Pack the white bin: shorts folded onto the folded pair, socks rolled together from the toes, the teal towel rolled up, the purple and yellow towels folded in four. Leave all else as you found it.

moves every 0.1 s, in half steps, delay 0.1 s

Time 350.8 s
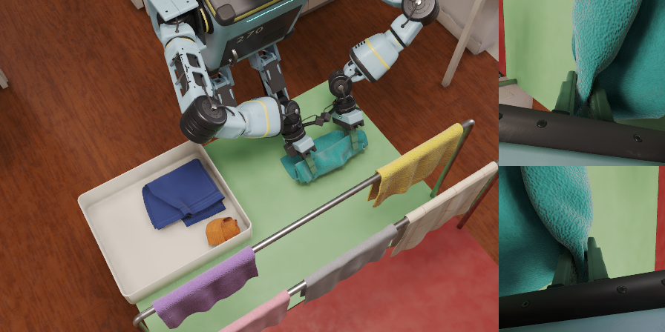C560 R532886462543577452540437434014e455800452 L563886481524577441459563566016e606801545

R500494491473500486500 L506494496475500482505
R500494491473500486500e498540504 L506494496475498482500e496544505
R500496491473502486500e491552505 L506496496475498482500e499554513
R502496490473502486505e495548506 L509496495474500484500
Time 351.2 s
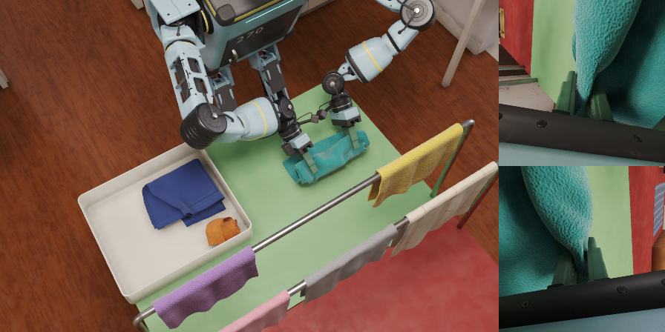C560 R533885461551561440532421447014e454808452 L564885480531562428467578553015e606809546

R503496488473500486500e497544507 L510496493474500484500e496546509
R503498488473500486500e494548508 L510498493475498482500e496552514
R503496488473502486500e495544511 L510496493475498482500e491546509
R503494488473502486500e497540512 L510496493477498483500e491540509
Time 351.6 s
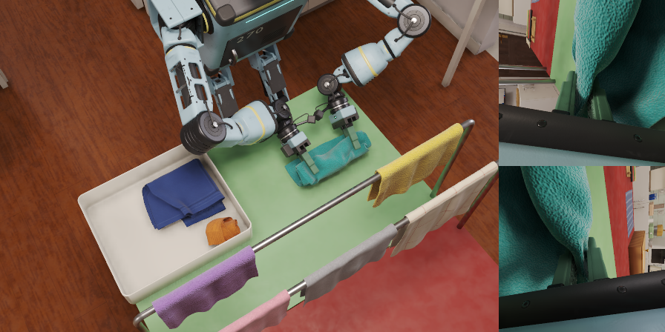C560 R534884459557543430522410463013e453818454 L565884479537544418477590537015e605819548

R502498490478500490500e495536511 L507498494480500487500e493538510
R501500492484500493500e492530507 L506500496485500489500e496530509
hold
L504500500497498497500
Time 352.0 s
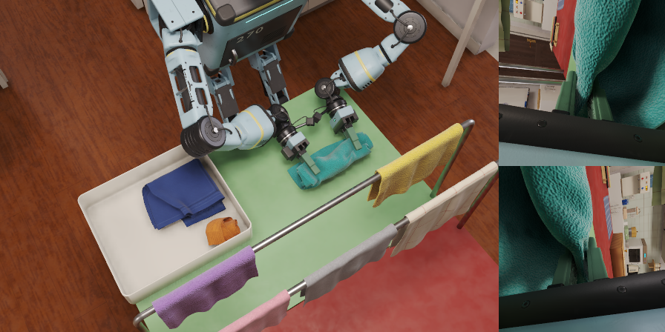C560 R534883457560527424514404477013e452825456 L566883477540528413485596524015e603826550

hold
hold
hold
R499502493497502501500 L505502498501498498492
R500502489497502501518 L509502495501498498516
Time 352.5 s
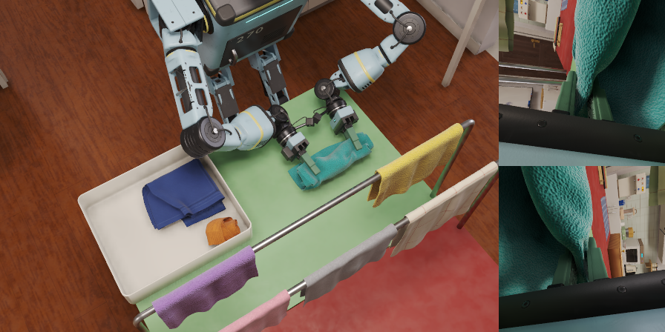C560 R534883457560526424513403477013e452826456 L566883477541526413486596522015e603827550

R503502484 L511502490
R506502481497502501533 L513502486498500499525
R510500483 L512502483498500499500
R511500481500502500524 L514502484501498498524
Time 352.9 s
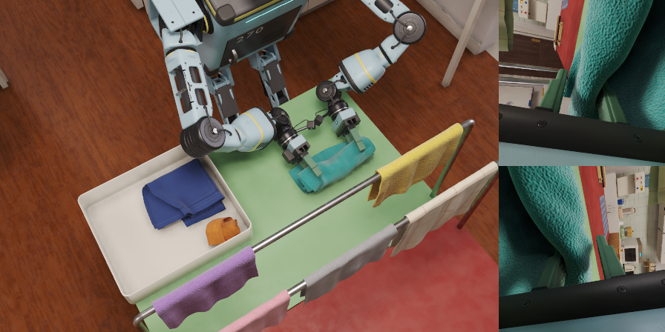C560 R535883454559525423513403479045e452826456 L568883475541526413486597522045e603827550

R512500479 L513500482
R512500479500500500521 L513500480500500500522
R507498479 L514498482
R500498480 L518498489
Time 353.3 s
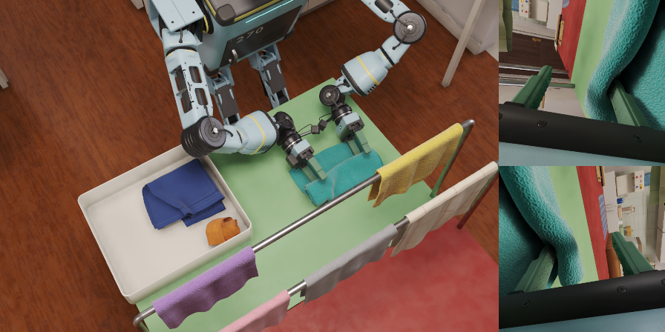C560 R538883450559525423513403479083e452825456 L571883471542525413487597522084e603826550

R492500483e494488495 L520498500
R483500484 L521500507
R480500487 L521500512
R479500488 L522500514
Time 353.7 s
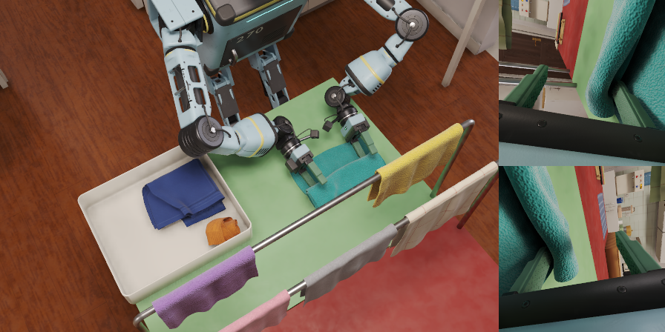C560 R536883446559525423513403479086e450823455 L576883470542525413487597522086e605825552

R478498486 L523500512
R478500486e469502495 L523500512
R477502488e466508498 L522500514e516500527
R479500488e468506499 L522500514e517504532
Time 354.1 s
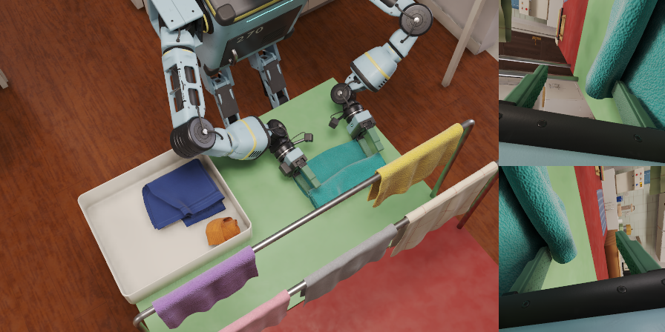C560 R532883443559525423513403479086e445823454 L580883473542525413487597522086e609824556

R479498488500500500500 L520500513
R477500488 L522500514
R478498486 L523500512
R479498488 L521498512
